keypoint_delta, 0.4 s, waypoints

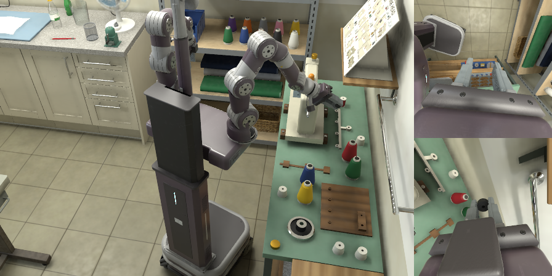R 513 1111 1418, 83 56 -1, 53 -79 -30, 24. L -128 1091 1762, 5 99 13, 37 -14 92, 44. Base. Camera 1418, -3 67 74, 100 4 0

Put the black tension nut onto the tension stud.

R449456627545429487512461504 L500500500500500500500500500 B500500500
